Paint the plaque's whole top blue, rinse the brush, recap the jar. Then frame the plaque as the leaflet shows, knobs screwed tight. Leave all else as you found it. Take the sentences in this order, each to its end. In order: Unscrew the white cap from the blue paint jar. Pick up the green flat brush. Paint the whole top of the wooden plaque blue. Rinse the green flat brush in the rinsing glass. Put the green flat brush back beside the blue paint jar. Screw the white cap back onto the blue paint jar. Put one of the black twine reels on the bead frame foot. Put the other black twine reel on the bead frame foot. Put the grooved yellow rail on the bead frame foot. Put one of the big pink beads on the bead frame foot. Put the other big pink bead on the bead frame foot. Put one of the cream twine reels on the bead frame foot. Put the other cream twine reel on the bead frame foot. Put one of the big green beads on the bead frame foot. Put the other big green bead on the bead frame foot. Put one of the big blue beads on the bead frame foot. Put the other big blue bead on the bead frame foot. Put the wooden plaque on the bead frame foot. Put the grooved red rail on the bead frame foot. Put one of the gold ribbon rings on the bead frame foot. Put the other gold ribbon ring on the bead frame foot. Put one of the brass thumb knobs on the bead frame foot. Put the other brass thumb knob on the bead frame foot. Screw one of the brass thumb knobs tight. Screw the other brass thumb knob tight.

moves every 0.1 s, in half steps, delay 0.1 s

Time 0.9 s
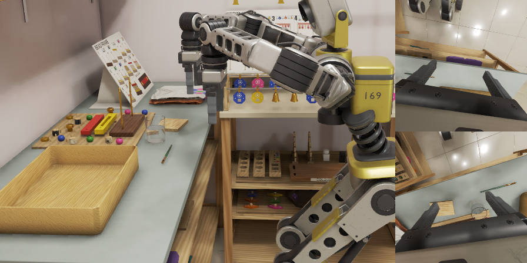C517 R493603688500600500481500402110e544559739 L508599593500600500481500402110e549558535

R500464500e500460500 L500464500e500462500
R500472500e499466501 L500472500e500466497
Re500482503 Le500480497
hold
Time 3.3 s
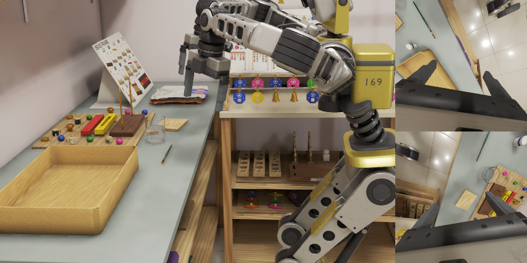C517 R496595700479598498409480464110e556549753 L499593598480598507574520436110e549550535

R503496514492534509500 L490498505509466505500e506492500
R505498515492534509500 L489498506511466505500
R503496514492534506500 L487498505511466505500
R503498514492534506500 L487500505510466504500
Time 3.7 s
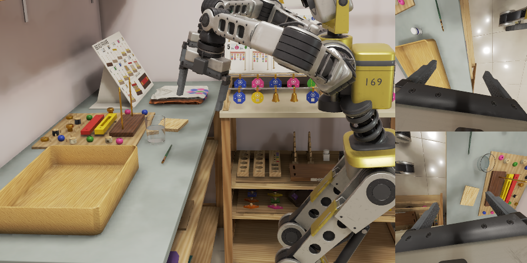C517 R497594703474596499404474487110e560549757 L496592599475596509586526456110e550549535

R503498514492534506500 L489500503510464504500
R505496515490532507500 L489498506510464504500
R503496514490532507500 L489498506511466505500
R503498514489532506500 L489498506513468504500
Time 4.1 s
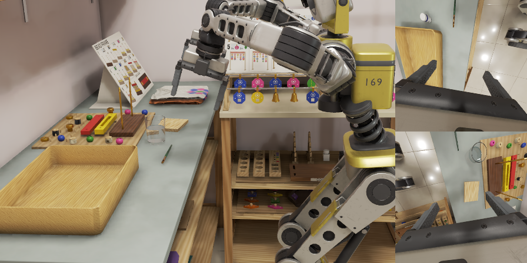C517 R498594706468595499406469514110e564549760 L494592600470595509593532483110e549549535

R503496514488532507500 L487498505516466504500
R505496513488532507500 L487498505516466504500
R503496514486532506500 L490498505516468504500
R503498514486532506500 L489498506516468504500
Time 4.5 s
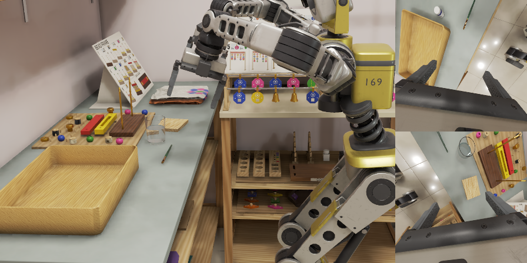C517 R499593709463593499415467540110e568550763 L491592601464593512593534512110e550550535

R505498515486532506500e522498512 L489500506514466502500
R505496515488532507500 L487500505514466502500
R503496514488532507500 L487498505516468504500
R503498514486532506500 L490498505516468504500
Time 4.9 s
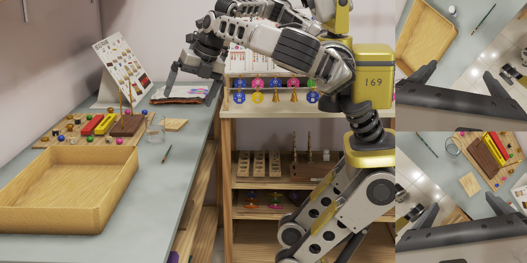C517 R500592713457590499432468566110e572550766 L488591602459590513584533542110e549550535

R503498514485532508500 L490498505517468502500
R503496514485530508500 L489498506517468502500
R503496514483530506500 L487498505519468504500
R505496515482530508500 L489498506520468502500
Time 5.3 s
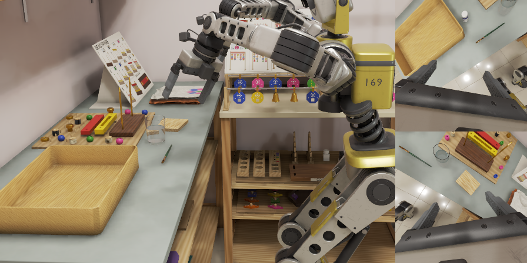C517 R501592716452588499449473582110e576552768 L486591604454588514572528563110e549550535

R505496513482530508500 L489498506520470502500
R505496513480530506500 L489498506520470502500
R503498514482530505500 L487498505520470502500
R503498514483528506500 L487498505520470502500
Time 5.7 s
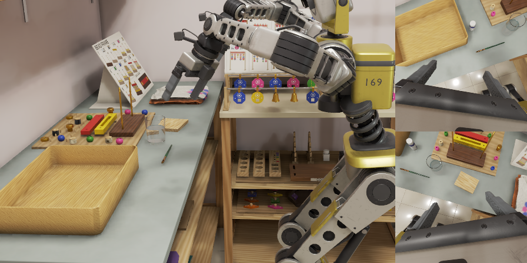C517 R502591719447585498471484594110e580554771 L484591605450585516555517582110e549551535

R503498514482528508500 L490500505520468502500
R505496515482528508500 L490498505520470502500
R505496513483526506500 L490498505518472501500
R502498510487520505500e513498504 L492500503514478500500
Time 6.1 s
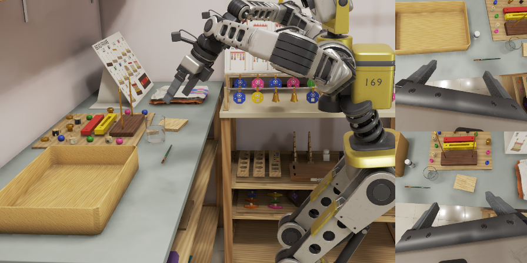C517 R503590722442582499493496600110e584557773 L481590606445582516534504594110e548551535

R502498507492514503500 L493500502510486501500
R502498504496508502500
hold
R500500500
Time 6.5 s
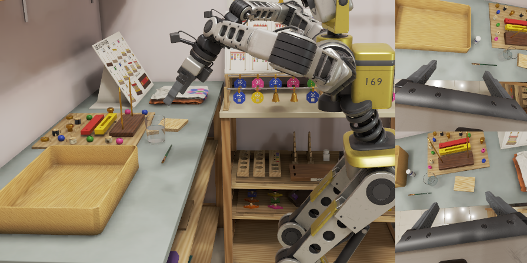C517 R503590723441581500500500600110e586556774 L480590606444581516528500596110e548551535

hold
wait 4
B504500504
B515500514
B531501529
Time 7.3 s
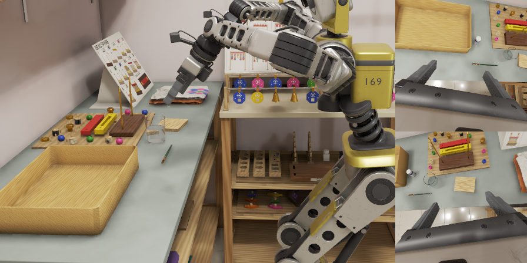C517 R499590721441581499498500600110e581556774 L479590604443581515526500597110e547551534

L496502499500498500500 B544502541
R494502497 B552502549
B554502551
B551502548
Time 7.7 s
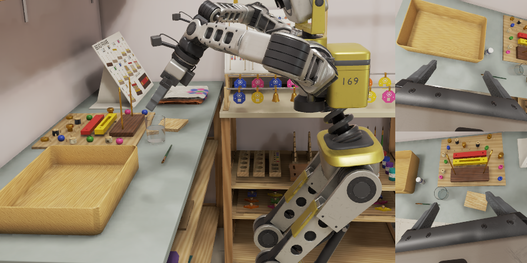C517 R468590708442581490484500599110e541556771 L465590589441581506511500599110e542551530

B542502540
B529501528
B513500513
R504498504 L503498503 B501500510
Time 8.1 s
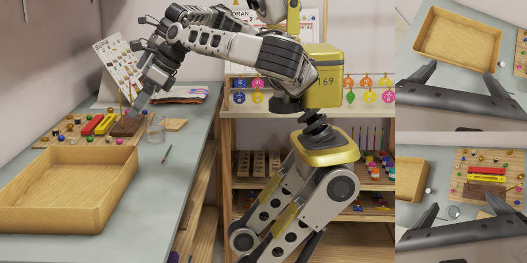C517 R449590697443581485475500597110e516556766 L456591578441581501502500600110e539551526

B497500520
R501500499 L501500499 B499500530
B500500529
B501500516
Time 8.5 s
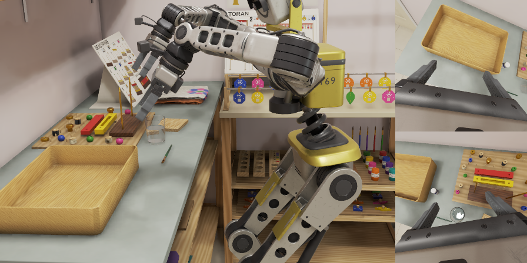C517 R447590688444581481468500595110e509556762 L463590570441581497495500600110e549551524

L500498503
hold
hold
hold
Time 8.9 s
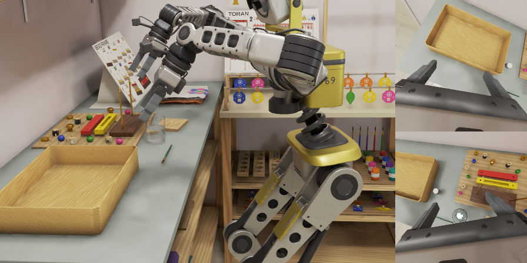C517 R446590687444581481467500594110e508556762 L463590570441581496494500600110e550551524

R497508489503496497496
R494518478505492491488
R489530462509486487500
R486540448512482484490
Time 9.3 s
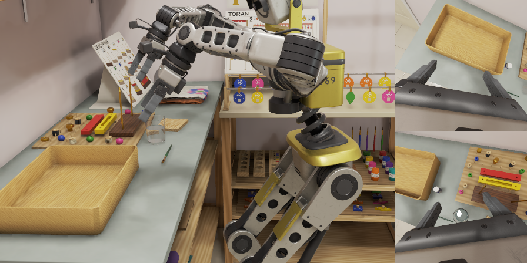C517 R445594682450585481461498592098e503555758 L463590570441581496494500600110e550551524

R484546441514480483500
R484548438515478481490
R484548438513478480500
R482548440513478480490
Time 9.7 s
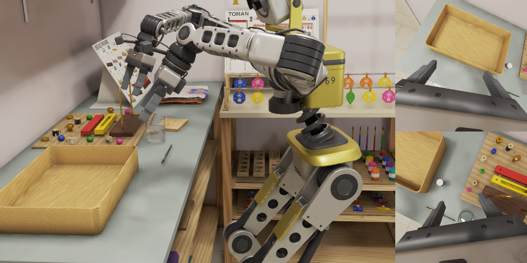C517 R441604669467593484446496584078e490554743 L463590570441581496494500600110e550551524

R482546440515478481500
R481546438515478481490
R482546440515478481500
R482546440515478481492
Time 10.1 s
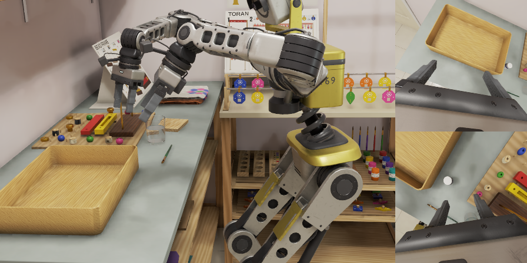C517 R437615655484598491432496573058e480558724 L463590570441581496494500600110e550551524

R482544443514478483500
R486540448511480483496
R489530462509486487500
R492518473507490493500
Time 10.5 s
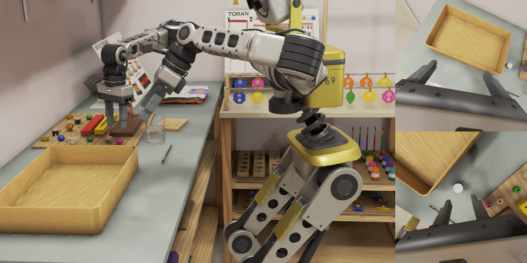C517 R433624643499600499421500561046e476564704 L463590570441581496494500600110e550551524

R495508487
hold
R499500501500500500500
R500500500
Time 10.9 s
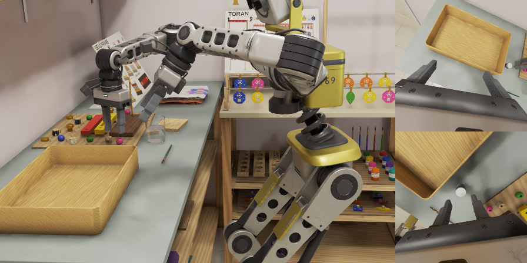C517 R433625643500600500420500560046e476565701 L463590570441581496494500600110e550551524

hold
R500504500
R499516499
R499530499
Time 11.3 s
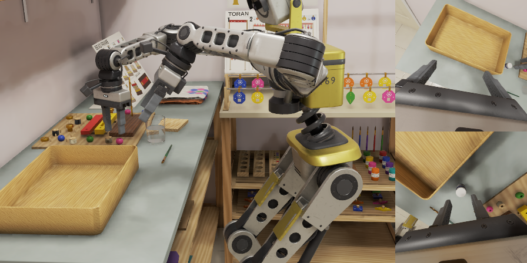C517 R433626642500600500420500560046e476566700 L463590570441581496494500600110e550551524

R499542499
R497548500
R499544499
R499536499
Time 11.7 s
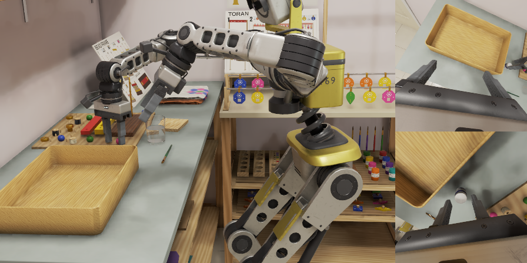C517 R433636642500600500420500560046e475571700 L463590570441581496494500600110e550551524

R499520499
R500506500
hold
hold
R500500500500500500460
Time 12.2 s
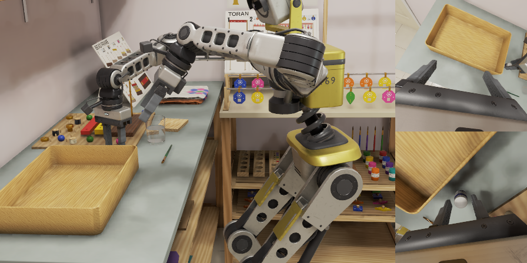C517 R433639642500600500420500560046e475572699 L463590570441581496494500600110e550551524

R500500500500500500460
R500500500500500500460
hold
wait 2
R500482500 L499508516500500503497
